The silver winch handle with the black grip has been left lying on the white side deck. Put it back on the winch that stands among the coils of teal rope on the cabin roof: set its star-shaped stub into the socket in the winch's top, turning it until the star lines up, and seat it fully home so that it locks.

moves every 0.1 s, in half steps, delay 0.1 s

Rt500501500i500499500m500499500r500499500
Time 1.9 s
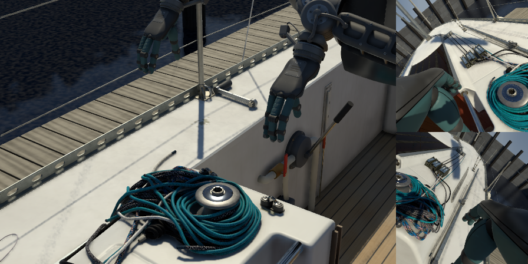C528 R472648619500600501439501421096t515488623i521606624m504606625r487607622e542587709 L541645523500600501561499579096t515512623i521394624m504394625r487393622e635615499

R494506500500498500500t500512501i500488501m500488500r500488500
R485514499499494498500t500512501i500485501
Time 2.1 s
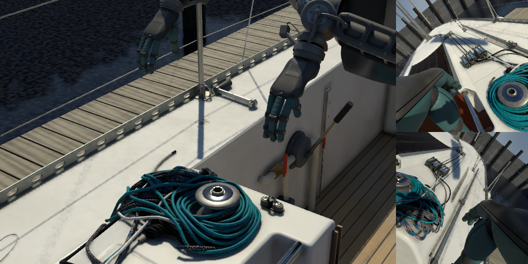C528 R473648619500600501439501421096t515488623i521605624m504606625r487606622e542587709 L541645523500600501561499579096t515512623i521394624m504394625r487393622e635615499

R468532498499488498500t500514500i500487500m500488500r500489500
R448552496499480496500t500513500i500488500m500488500r500488500
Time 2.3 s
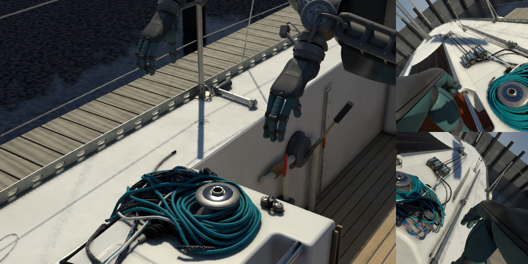C528 R470650619501600500441501419079t515499624i521592625m504595625r488595622e541588709 L541645523500600501561499579096t515512623i521394624m504394625r487393622e635615499

R429570495499472496500t500506500i500495500m500489500r500489500
R415580498499468498500t500506500i500495500m500495500r500495500
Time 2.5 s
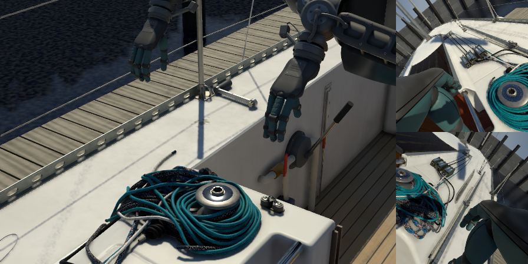C528 R464656619503600500448502415063t515508624i521585625m504587625r488588622e535593708 L541645523500600501561499579096t515512623i521394624m504394625r487393622e635615499

R408586502500466500500t500503500i500499500m500501500r500497500
R409590506501468502500t500514499i500493499m500498499
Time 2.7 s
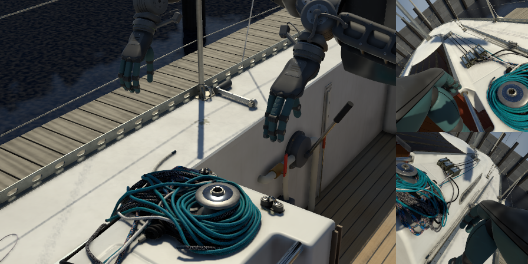C528 R455665619504600500458502409059t515510624i521583625m504584625r488585622e527601704 L541645523500600501561499579096t515512623i521394624m504394625r487393622e635615499

R416594514500468506500t500502500i500498500m500499500
R423600522501468508500t500498500i500501500m500497500
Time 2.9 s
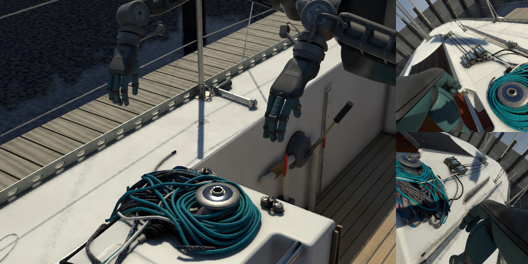C528 R448672619504600501467502406054t515514624i521581625m504585625r488583622e520609699 L541645523500600501561499579096t515512623i521394624m504394625r487393622e635615499

R436604529500468506500
R447606532499468504500t500497500m500499500
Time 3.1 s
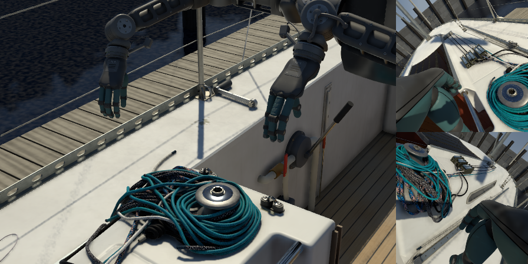C528 R440682621501600501478501402052t515514624i521581625m504583625r488583622e515615694 L541645523500600501561499579096t515512623i521394624m504394625r487393622e635615499

R460598532499472503500
R471584528499476503500
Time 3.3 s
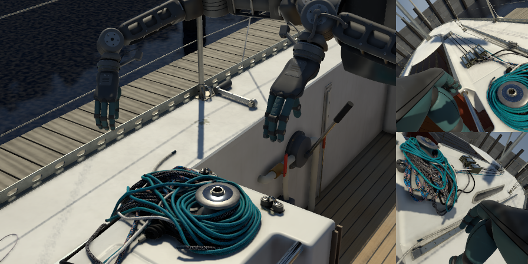C528 R434696625500600500492500400055t515512624i521582625m504582625r488583622e510622688 L541645523500600501561499579096t515512623i521394624m504394625r487393622e635615499

R480562523501482502500
R488540514501488502500
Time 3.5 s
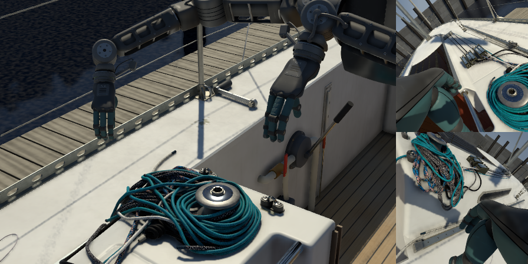C528 R432704628500600500500500400055t515512624i521582625m504582625r488583622e508628683 L541645523500600501561499579096t515512623i521394624m504394625r487393622e635615499

R494520506
R497506503500498500500
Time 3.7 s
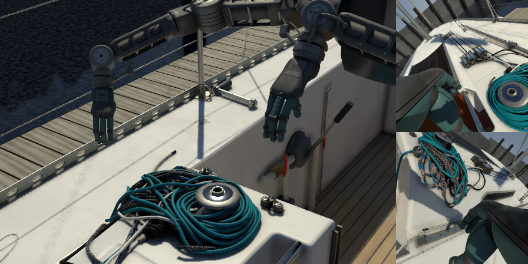C528 R431708629500600500504500400055t515512624i521582625m504582625r488583622e506631680 L541645523500600501561499579096t515512623i521394624m504394625r487393622e635615499

hold
hold
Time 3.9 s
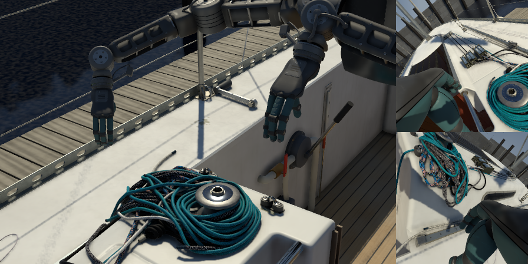C528 R430708630500600500504500400055t515512624i521582625m504582625r488583622e506632679 L541645523500600501561499579096t515512623i521394624m504394625r487393622e635615499

R500500500
B497500496
B489500487
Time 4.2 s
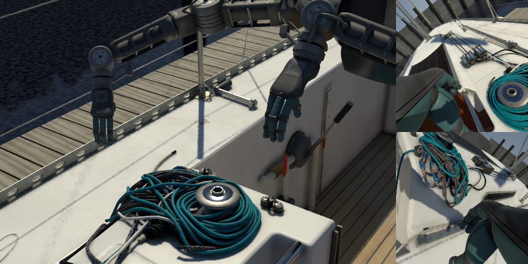C528 R430708630500600500504500400055t515512624i521582625m504582625r488583622e506632679 L541645523500600501561499579096t515512623i521394624m504394625r487393622e635615499

B479500474
B467499461
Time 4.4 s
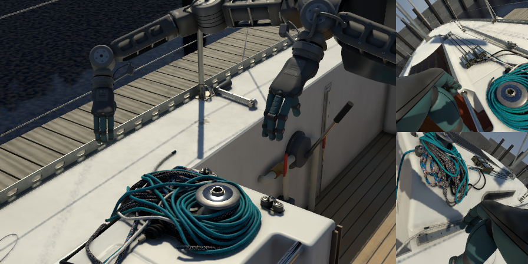C528 R431708633500600500503500400055t515512624i521582625m504582625r488583622e508632682 L540645525500600501562500578096t515512623i521394624m504394625r487393622e635615501

B457498449
B448496439
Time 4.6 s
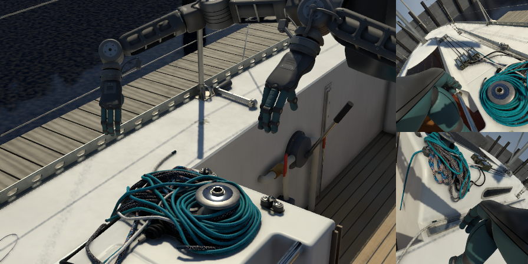C528 R436708649500600500498500400055t515512624i521582625m504582625r488583622e515632693 L539645535500600501566499575096t515512623i521394624m504394625r487393622e632615506

B441493431
B436490425
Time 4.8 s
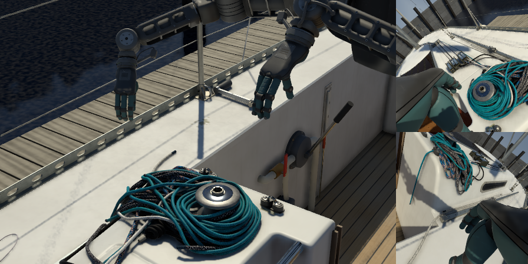C528 R446708675500600500489500401055t515512624i521582625m504582625r488583622e528632712 L538645552500600501572499569096t515512623i521394624m504394625r487393622e629615515

B434486421
B434482420
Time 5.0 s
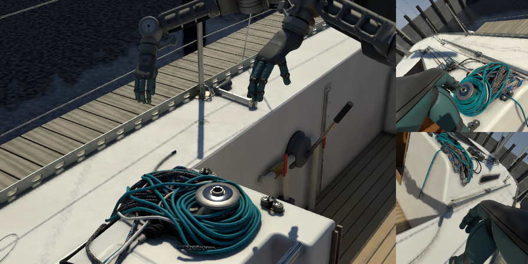C528 R460708707500600500478500402055t515512624i521582625m504582625r488583622e546632735 L539645575500600501579499561096t515512623i521394624m504394625r487393622e625615528

B436478421
B441476425
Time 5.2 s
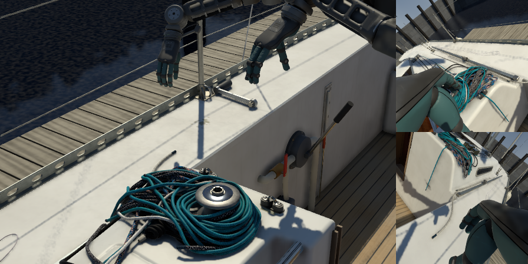C528 R478708741500600500467500406055t515512624i521582625m504582625r488583622e566632758 L541645601500600501586499551096t515512623i521394624m504394625r487393622e620615544

B447475431
B455476439
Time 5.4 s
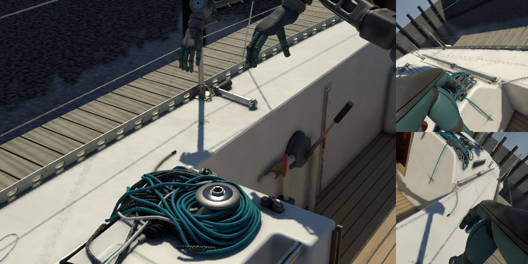C528 R493708765500600500459500409055t515512624i521582625m504582625r488583622e587632779 L544645620501600501590499543096t515512623i521394624m504394625r487393622e617615560

B464478449
B474482461
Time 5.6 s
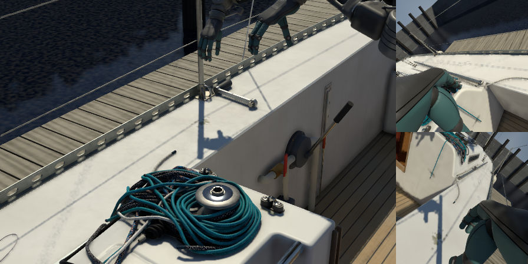C528 R515708796500600500449500414055t515512624i521582625m504582625r488583622e605632795 L549645646501600501595499533096t515512623i521394624m504394625r487393622e615615575

B483487474
B492494487
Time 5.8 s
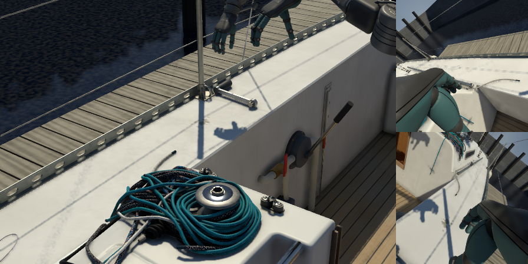C528 R528708812500600500443500418055t515512624i521582625m504582625r488583622e617632805 L552645660501600501596499527096t515512623i521394624m504394625r487393622e613615585

hold
hold
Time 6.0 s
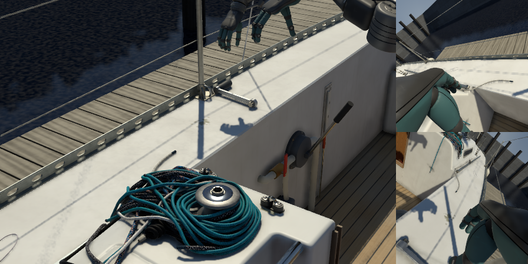C528 R532708818500600500442500419055t515512624i521582625m504582625r488583622e622632809 L553645666501600501597499524096t515512623i521394624m504394625r487393622e612615588

hold
hold
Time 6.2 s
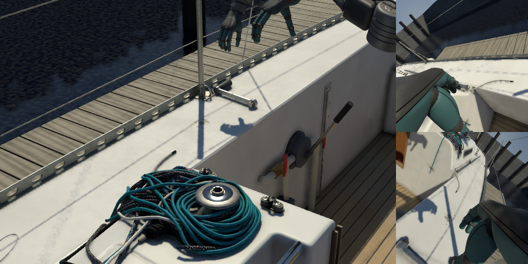C528 R532708817500600499442500419055t515512624i521582625m504582625r488583622e622632809 L552645665500600500597500524096t515512623i521394624m504394625r487393622e612615588

hold
hold
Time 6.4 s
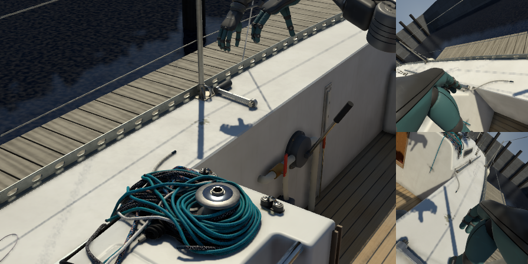C528 R532708817500600500442500419055t515512624i521582625m504582625r488583622e621632809 L552645665500600501597499524096t515512623i521394624m504394625r487393622e612615588

hold
R500504500 L500504500
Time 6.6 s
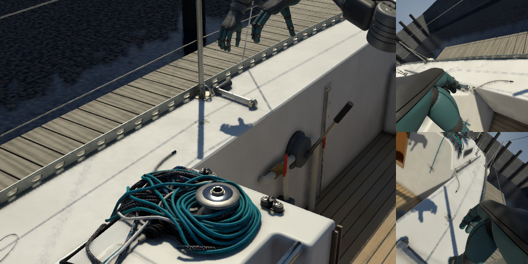C528 R532708817500600500442500419055t515512624i521582625m504582625r488583622e622632809 L552645665500600501597499524096t515512623i521394624m504394625r487393622e612615588

R500516500e500516500 L500516500e500514500
R500530500e500530500 L500530500e500530500
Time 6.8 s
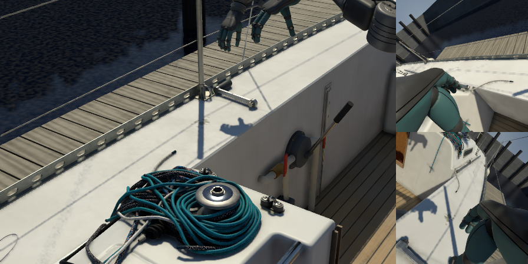C528 R532708817500600500442500419055t515512624i521582625m504582625r488583622e622632809 L552645665500600501597499524096t515512623i521394624m504394625r487393622e612615588

R501542498e500542500 L500542500e500542500
R500550500e498544499 L500548500e500546500
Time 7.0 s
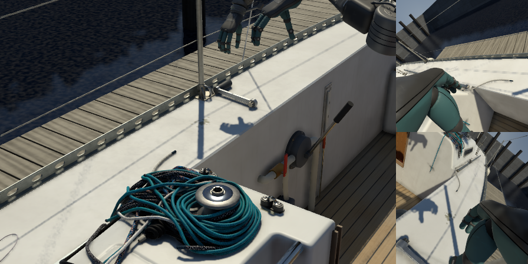C528 R532712817500600500442500419055t515512624i521582625m504582625r488583622e621635809 L552648665501600501597499524096t515512623i521394624m504394625r487393622e612618588

R500552500e498548499 L500552500e500548500
R500548500e498548499 L500550500e500548500
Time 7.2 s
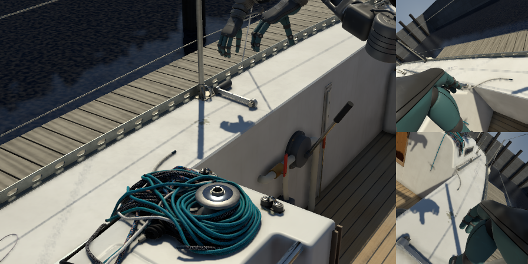C528 R532717817500600500442500419055t515512624i521582625m504582625r488583622e621640809 L552653665500600501597499524096t515512623i521394624m504394625r487393622e612623588

R500540500e500540500 L500540500e500540500
R500540500e500540500 L500538500e500540500
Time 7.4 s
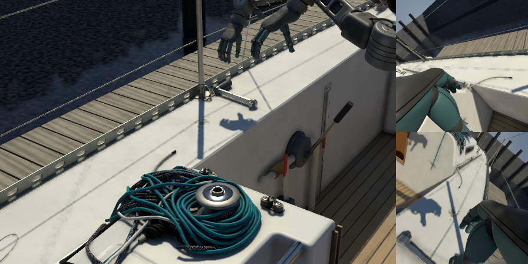C528 R532722817500600500442500419055t515512624i521582625m504582625r488583622e621645808 L552659665501600501597499524096t515512623i521394624m504394625r487393622e612628588

R500538500e500538500 L500538500e500538500
R500534500e500534500 L500534500e500534500
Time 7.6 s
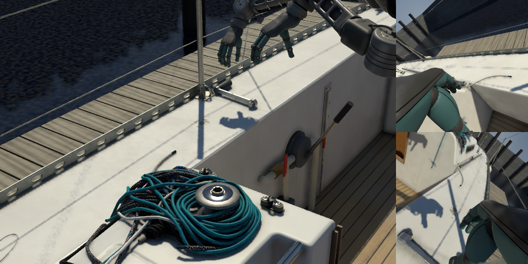C528 R532726817500600500442500419055t515512624i521582625m504582625r488583622e621649808 L552663665500600501597499524096t515512623i521394624m504394625r487393622e612632588

R500536500e500536500 L500536500e500536500
R500536500e500538500 L500536500e503538499
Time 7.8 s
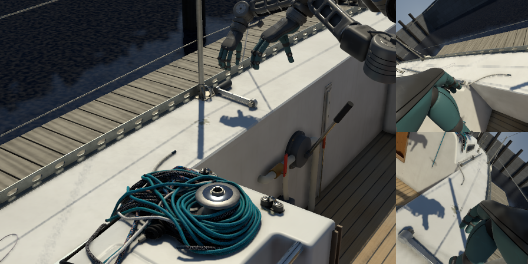C528 R532729817500600500442500419055t515512624i521582625m504582625r488583622e621652808 L552666665501600501597499524096t515512623i521394624m504394625r487393622e612636588

R500536500e500534500 L502534501e500534500
R500538500e500538500 L500538500e500538500
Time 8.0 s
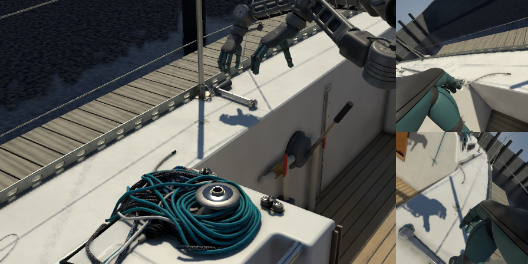C528 R532734817500600500442500419055t515512624i521582625m504582625r488583622e621656808 L552670665501600501597499524096t515512623i521394624m504394625r487393622e612640588

R500536500e502538501 L500538500e500538500
R502536501e502536501 L500536500e500536500
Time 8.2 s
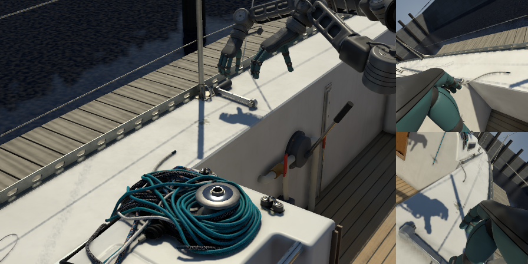C528 R532737817500600500442500419055t515512624i521582625m504582625r488583622e621660808 L552674665500600501597499524096t515512623i521394624m504394625r487393622e612644588

R500530500e501536503 L500530500e502534501
R498522499e503530502 L500522500e499528502
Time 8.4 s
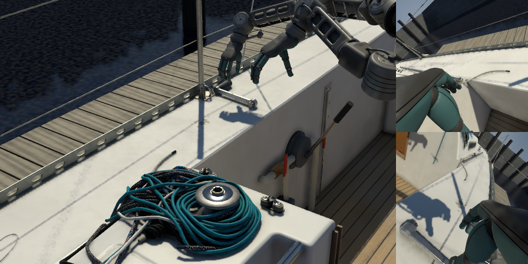C528 R532740817500600500442500419055t515512624i521582625m504582625r488583622e621664808 L553677665500600501597499524096t515512623i521394624m504394625r487393622e612648588

R500508500
hold
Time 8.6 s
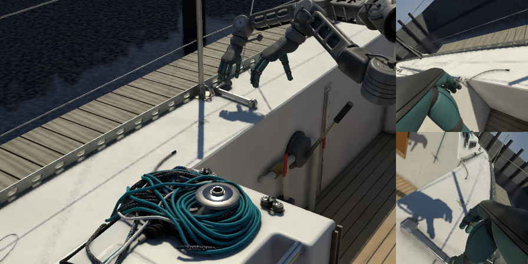C528 R532744817500600500442500419055t515512624i521582625m504582625r488583622e622668809 L553681665500600501597499524096t515512623i521394624m504394625r487393622e612651588

hold
hold
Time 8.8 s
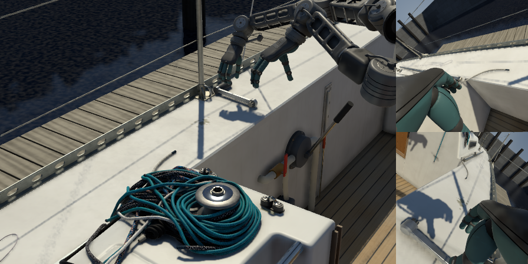C528 R532744817500600500442500419055t515512624i521582625m504582625r488583622e622668809 L553681665500600501597499524096t515512623i521394624m504394625r487393622e612651588

hold
R503514502500502500500
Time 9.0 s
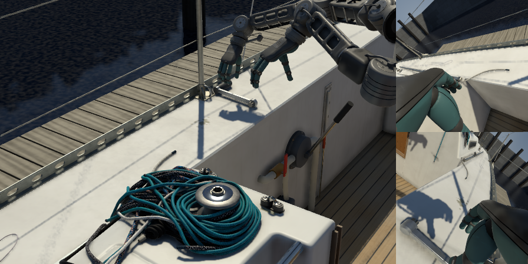C528 R532744817500600500442500419055t515512624i521582625m504582625r488583622e622668809 L553681665500600501597499524096t515512623i521394624m504394625r487393622e612651588

R507528504t500506500i500494500m500494500r500494500
R510546507500504500500t500512500i500488500m500488500r500488500
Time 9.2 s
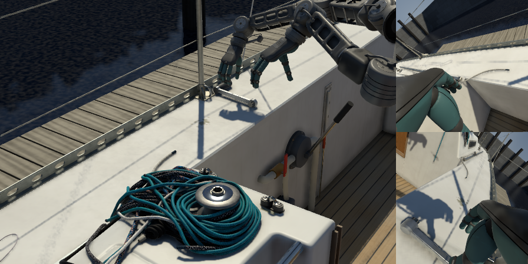C528 R532746817500600500441500419055t515512624i521582625m504582625r488583622e622668809 L553681665500600501597499524096t515512623i521394624m504394625r487393622e612651588

R510554507500504500500t500512500i500488500m500488500r500488500
R508554503t500510500i500488500m500488500r500488500
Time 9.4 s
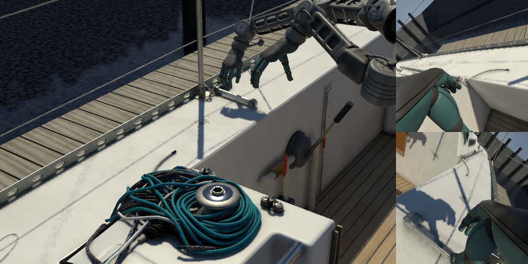C528 R533751818500600500440500420039t515520624i521574625m504574625r488574622e622669808 L553681665500600501597499524096t515512623i521394624m504394625r487393622e612651588

R502546501t500509500i500493500m500495500r500494500
R500542500t500507500i500495500m500495500r500494500
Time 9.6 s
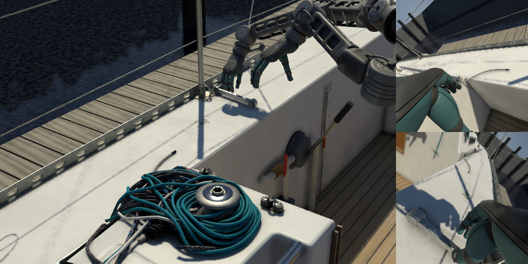C528 R534756818500600500440500420026t515525624i521567625m504567625r488567622e621672807 L553681665500600501597499524096t515512623i521394624m504394625r487393622e612651588

R498538499t500503500i500497500m500496500
R500530500t500503499m500498499
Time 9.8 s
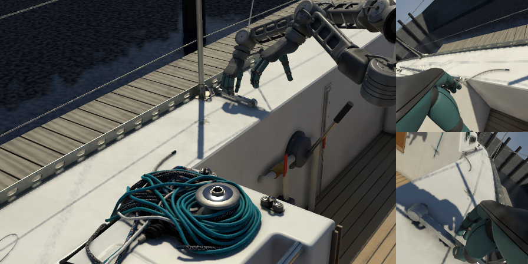C528 R534760818500600500440500420019t515530624i521564625m504565625r488564622e619675806 L553681665500600501597499524096t515512623i521394624m504394625r487393622e612651588

R500518500t502518494i500489497m500495498
R500508500t500506499i500496499m500498500
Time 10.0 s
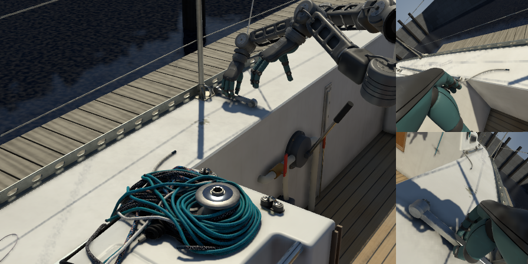C528 R534763818500600500440500420017t515531624i521563625m504563625r488563622e618677805 L553681665500600501597499524096t515512623i521394624m504394625r487393622e612651588

Rt502515495i499491497m500495499r500495500
R500502500t502522491i499485494m500494498
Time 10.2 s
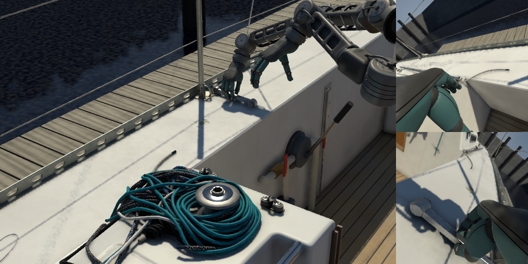C528 R534763818500600500440500420010t516535623i521561625m504561624r488563622e618677804 L553681665500600501597499524096t515512623i521394624m504394625r487393622e612651588

Rt505537479i499476489m500489495
Rt506542473i499472485m501487493
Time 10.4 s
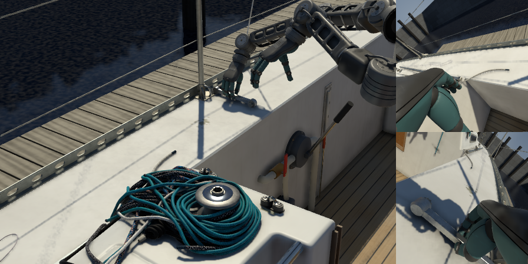C528 R534763818500600500440500420008t516537622i521561625m504560624r488559622e618677804 L553681665500600501597499524096t515512623i521394624m504394625r487393622e612651588

Rt507543472i499469484m501485493r500498499
Rr501491496
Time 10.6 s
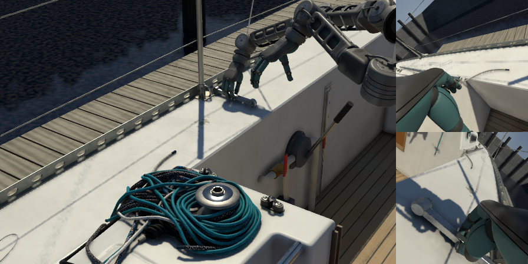C528 R534764818500600500440500420007t516538622i520561625m504560624r487559622e618678804 L553681665500600501597499524096t515512623i521394624m504394625r487393622e612651588

hold
hold
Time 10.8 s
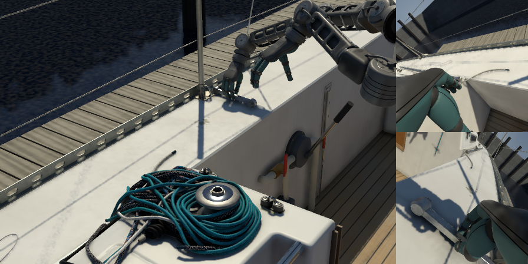C528 R534763818500600500440500420007t516538622i521560625m504559624r488557621e618678804 L553681665500600501597499524096t515512623i521394624m504394625r487393622e612651588

hold
R501494498
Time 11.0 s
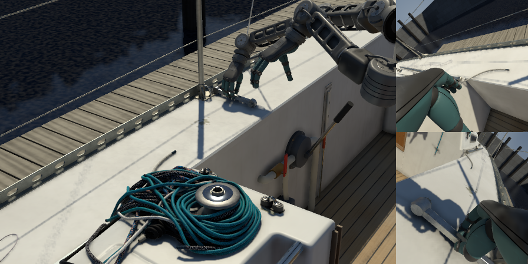C528 R534763818500600500440500420007t516537622i521560625m503558624r488557621e618678804 L553681665500600501597499524096t515512623i521394624m504394625r487393622e612651588

R501484498
R500466500t506544471r501495498
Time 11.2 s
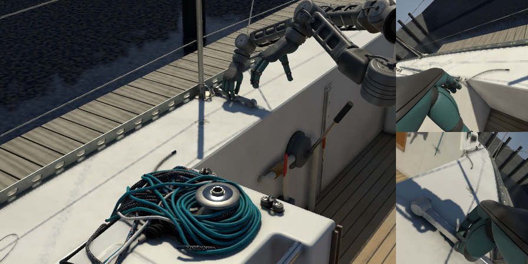C528 R534763818500600500440500420007t517537623i521560625m503558624r488556621e618677804 L553681665500600501597499524096t515512623i521394624m504394625r487393622e612651588

R498448503
R498432503
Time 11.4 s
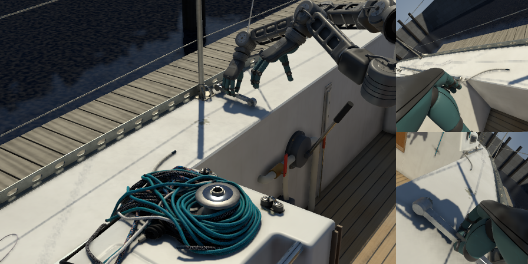C528 R534759818500600500440500420006t517537623i521560625m504558624r488555621e619675806 L553681665501600501597499524096t515512623i521394624m504394625r487393622e612651588

R499426502
R502432501
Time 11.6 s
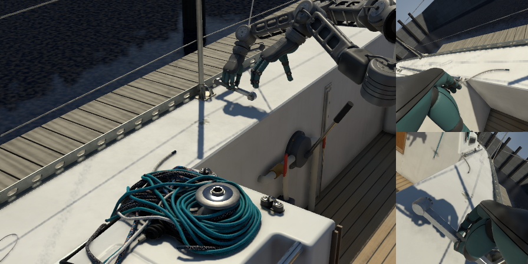C528 R534752818500600500440500420006t517537623i521560625m503558624r488556621e621672808 L553681665500600501597499524096t515512623i521394624m504394625r487393622e612651588

R500442500
R500458500
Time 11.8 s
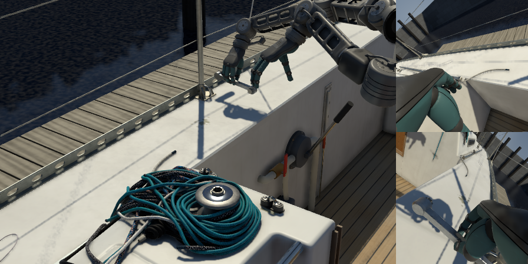C528 R534746818500600500440500420006t517537623i521560625m503558624r488556621e623668810 L553681665500600501597499524096t515512623i521394624m504394625r487393622e612651588

R500472500
R500486500
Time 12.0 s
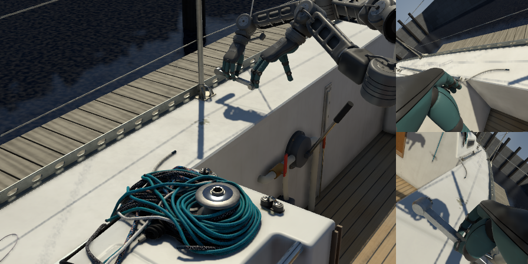C528 R534742818500600500440500420006t517537623i521560625m503558624r488556621e625666811 L553681665500600501597499524096t515512623i521394624m504394625r487393622e612651588

hold
hold
